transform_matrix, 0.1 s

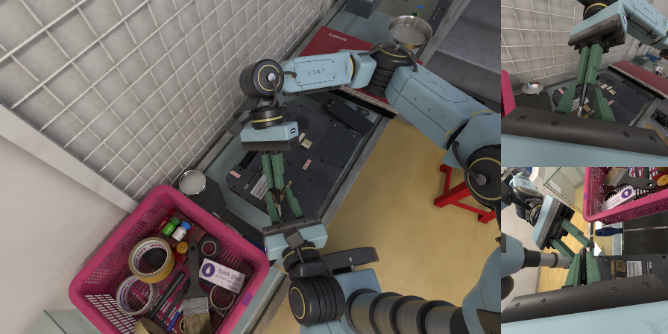R 350 -356 196, 1 76 -65, 76 -42 -49, 9. L 349 -326 185, 7 -97 -25, -100 -6 -6, 33. Camera 413 -145 734, -3 -43 -90, -98 17 -5
right matrix: 0.645 0.764 0.006 0.350 0.492 -0.422 0.762 -0.356 0.585 -0.489 -0.648 0.196; gripper: 0.009
left matrix: -0.047 -0.996 0.074 0.349 -0.254 -0.060 -0.965 -0.326 0.966 -0.064 -0.250 0.185; gripper: 0.033

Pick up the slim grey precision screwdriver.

right matrix: 0.645 0.764 0.008 0.350 0.491 -0.422 0.762 -0.356 0.585 -0.488 -0.648 0.196; gripper: 0.000
left matrix: -0.046 -0.996 0.074 0.349 -0.255 -0.060 -0.965 -0.326 0.966 -0.063 -0.251 0.185; gripper: 0.034
